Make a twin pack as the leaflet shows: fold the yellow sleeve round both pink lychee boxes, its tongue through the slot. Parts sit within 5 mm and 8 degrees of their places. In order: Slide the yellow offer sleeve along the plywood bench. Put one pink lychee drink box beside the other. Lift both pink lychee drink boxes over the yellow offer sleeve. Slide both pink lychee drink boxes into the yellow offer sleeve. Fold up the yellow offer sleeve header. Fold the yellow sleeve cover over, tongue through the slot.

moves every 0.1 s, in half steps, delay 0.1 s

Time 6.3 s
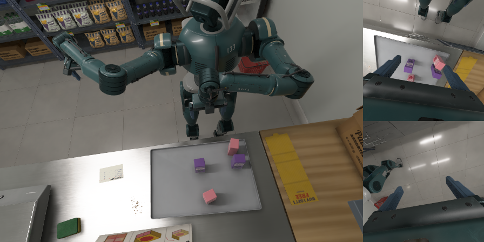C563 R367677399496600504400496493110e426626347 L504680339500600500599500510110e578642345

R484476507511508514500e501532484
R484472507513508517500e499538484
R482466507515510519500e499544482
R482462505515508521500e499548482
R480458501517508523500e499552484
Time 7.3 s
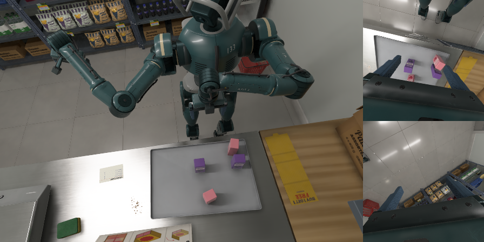C563 R358657399460585535409458499110e426652338 L504680339500600500599500510110e578642345

R490444454525496531500e500578500
R492448442527492531500e496582508
R495454432527488531500e495586514
R499464420527484531500e495584520
R505472410529482529500e497582524
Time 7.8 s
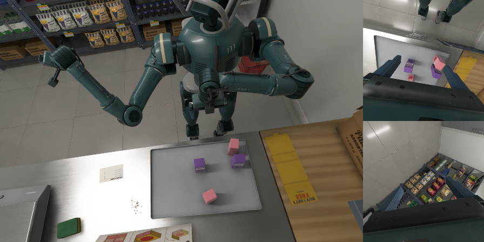C563 R355642384435558549427435480110e425674340 L504680339500600500599500510110e578642345

R510484400531478527500e495584532
R510496394529474527500e490582542
R512506392527472529500e486578549
R514516388525466531500e480572557
R517522383519458531500e473564565
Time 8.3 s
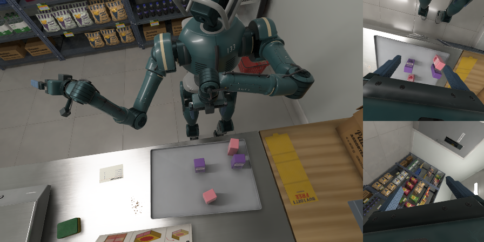C563 R358639356413523544455428447110e423697350 L504679339500600500599500510110e578642345

R519524379513450533500e465552573
R527530375507440530500e455540578
R537544371505432522500e451528582
R545560378504430510500e449514582
R548578394502434498500e451504580
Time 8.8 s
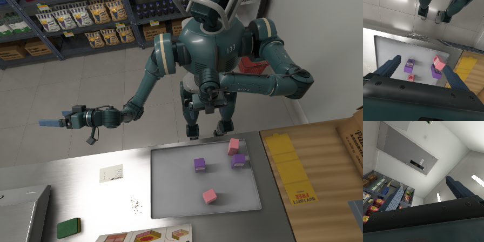C563 R365648322400493496508430429110e412711370 L504680339500600500599500510110e578642345

R543592418505440486500e453496576
R532600441507448476500e457490572
R519602467509458468500e461486571
R506598488509470462500e465482567
R496588506508480460500e470478561
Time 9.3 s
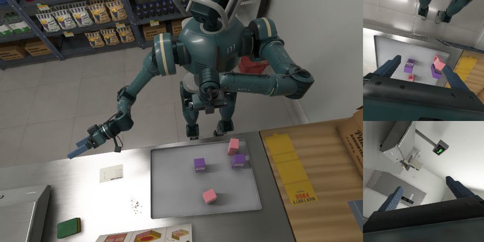C563 R375675302416509447532430436110e400710391 L504680339500600500599500510110e578642345

R489574518508486460500e472476557
R487560524505492462500e476474551
R491550526505496464500e478472545
R495542524503496464500e480470539
R499532522503496466500e481470535
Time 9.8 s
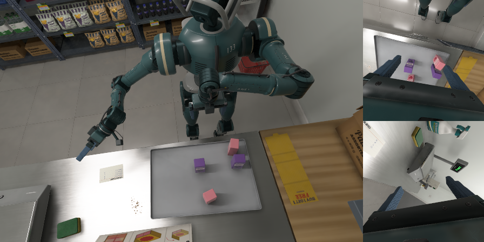C563 R373695307432541439513425435110e393703407 L504679339500600500599500510110e578642345

R505526522503498470500e483470531
R509522520503498472500e485470527
R511516516503498472500e487472524
R513512515503500476500e487472518
R516510513503500478500e489474516
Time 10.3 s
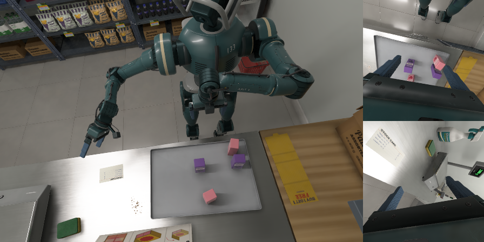C563 R374702313448560439493426433110e389695415 L504680339500600500599500510110e578642345

R516508511501498480500e491476514
R514506509501498482500e494480512
R514504507503500484500e494484508
R512502504502500488500e494486506
R510504504502500490500e496490504
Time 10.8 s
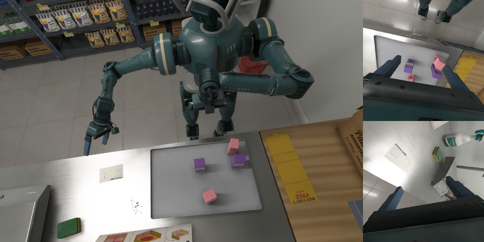C563 R378704316460569440480430432110e386689419 L504679339500600500599500510110e578642345

R508502504500500492500e498492504
R504500502e498494504
hold
hold
R500500500
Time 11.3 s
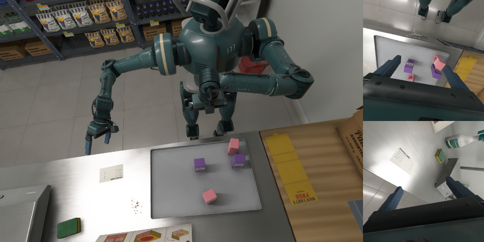C563 R380704317464572441476431431110e386687419 L504680339500600500599500510110e578642345

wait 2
R542518494494490500460 L537520485496514496500e536486507
R585536487488482500460 L573538473492530490500e562496508
R603536486486480503461 L587542467492534490500e568512509
R603530484486480505500 L583542465492534490500
R603526486490480506500 L583542465492534488500
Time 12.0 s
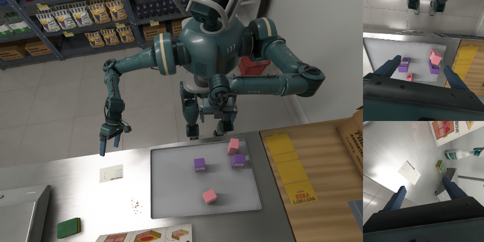C563 R395710315470567432484426435089e387689421 L517686334505600495600495493110e588642346

R605518488492480508500 L583542467492534488500
R606512490494480510500 L581542467492534490500
R602508492498480510500 L577540469492532490500
R580504495500484508500 L561532474494526492500
R556502498502490506500e494464440 L545524482496518494500
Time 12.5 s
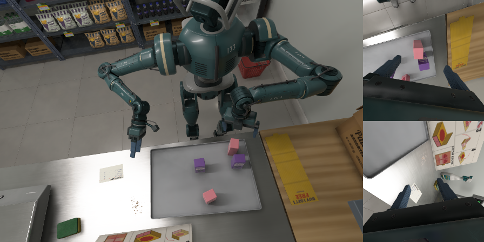C563 R424715312479559422502421439068e383682408 L540698324512598485591483462110e606649351

R544502500502492506500e507516462 L537518485496514494500
R544500498502490506500e519560477 L535518487496516494500
R558500498504488508500e535588469 L545522482494520494500
R584496497505482514500e552600446 L563532472492526492500
R604492496507476518500 L577540467492530492500
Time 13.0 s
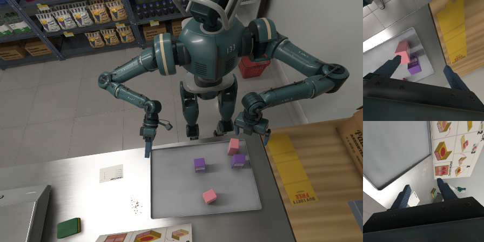C563 R438714311482559421513422438068e387690397 L552704320514597478581476447110e615653356

R608490498509476518500 L581542467492534490500
R604488500513474519500 L581542467492534490500
R600488502515474519500 L579540465490534490500
R596488502515474517500 L579542467490534490500
R590490503517474517500 L581542467492534490500
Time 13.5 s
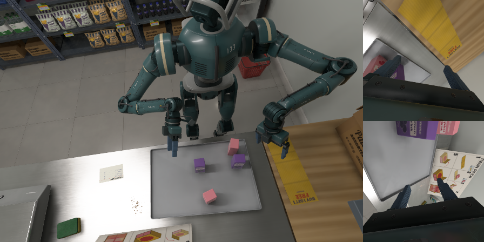C563 R467712311490565425542434437068e408709373 L574715310514593466558464427110e630659369

R584492505519474517500 L579540467492534490500
R582492507519474515500e567482433 L579540467490534488500
R578494507520474513500e543448428 L579542465490534488500
R574496507522474513500e533432429 L579542465492534490500
R570496509522474513500e540440442 L563532472492528492500
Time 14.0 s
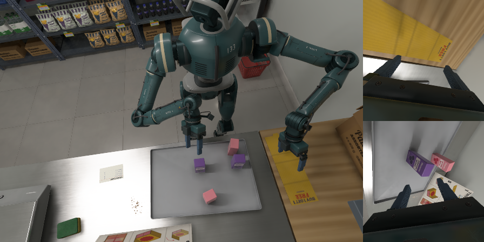C563 R491709313497576436566453441068e427704352 L597727301511588455527453416110e639663381

R568498511524474511500e548454454 L530516489496514496500
R566500511524474509500e550460462 L506502498
R564500510524474509500e545454466
R564502510526476509500e543446468
R564504510526476509500e543446472
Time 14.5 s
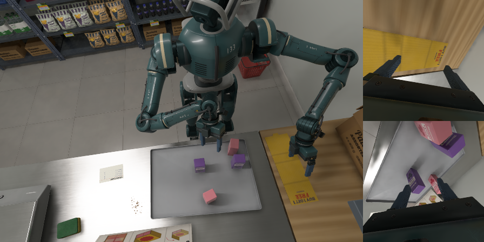C563 R509709315501589454584474452068e440690339 L605732297508587451514450414110e641665385

R560506512526476507500e541446476
R558506512526478507500e541448480
R558508512528478505500e547450484
R557508514528478503500e544460490
R555510514528480503500e550482496
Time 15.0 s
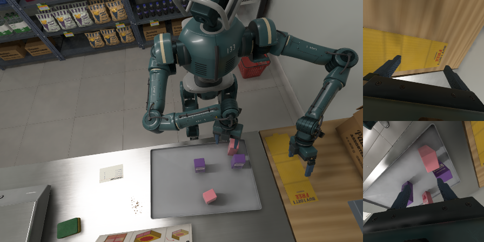C563 R526711319501598478594492468068e453675332 L605732297508587451514450414110e641665385

R553512514530480503500e558496500
R544512512524484503500
R522506505512492500500
hold
hold
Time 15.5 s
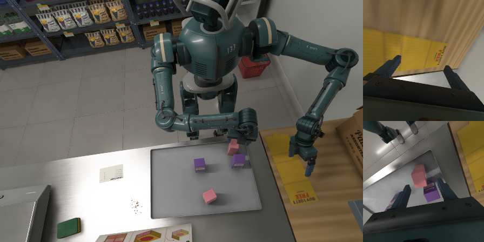C563 R538713322499600501598501482068e465673332 L605732297508587451514450414110e641664385

hold
L492528502
L486554503
L490550504
L496530502
